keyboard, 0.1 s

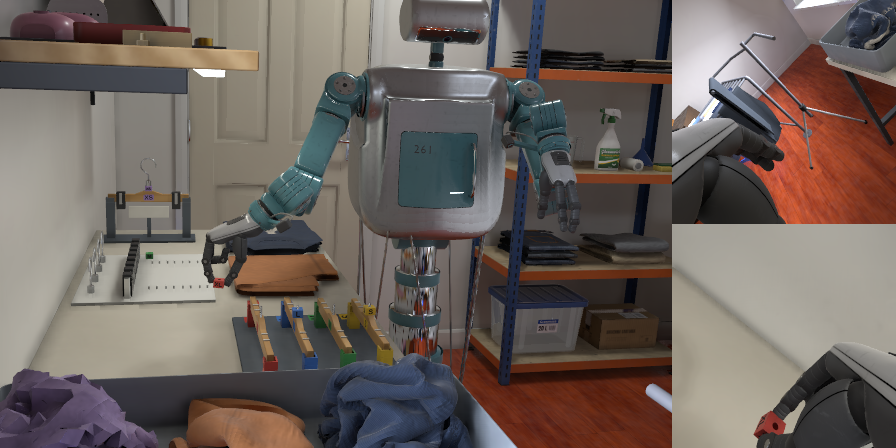R -213 415 1388, -16 99 0, -99 -16 -2, 8, tips 15 30 124, 16 61 125, 6 45 65. L 448 283 1443, 0 100 0, -15 0 99, 96, tips 15 12 123, 21 -106 124, 4 -106 125. Base. Camera 548, 1 21 98, 100 -4 0

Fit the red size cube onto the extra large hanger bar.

R> d18 r2 s14 q3 x8
